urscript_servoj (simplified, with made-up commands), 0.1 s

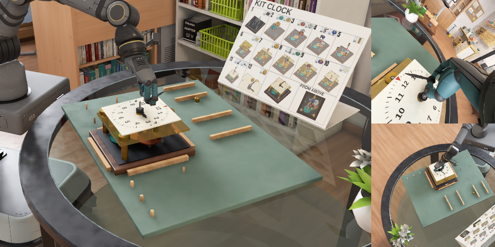R joints 20 31 12 71 -35 48 52, 616 -166 141, 5 0 -100, 69 -72 3, 7, tips 15 25 90, 15 51 92, 6 37 55. Torso joints 229. Base. Camera 1010 -1084 649, -27 83 -49, 95 33 3
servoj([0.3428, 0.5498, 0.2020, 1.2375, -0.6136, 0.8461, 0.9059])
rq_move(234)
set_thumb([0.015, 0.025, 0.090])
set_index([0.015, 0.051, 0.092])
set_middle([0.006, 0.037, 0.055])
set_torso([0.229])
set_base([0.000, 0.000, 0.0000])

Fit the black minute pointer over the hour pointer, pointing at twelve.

servoj([0.3240, 0.3534, 0.1769, 1.4861, -0.6697, 0.8604, 0.9117])
rq_move(255)
set_thumb([0.015, 0.029, 0.089])
set_index([0.016, 0.047, 0.090])
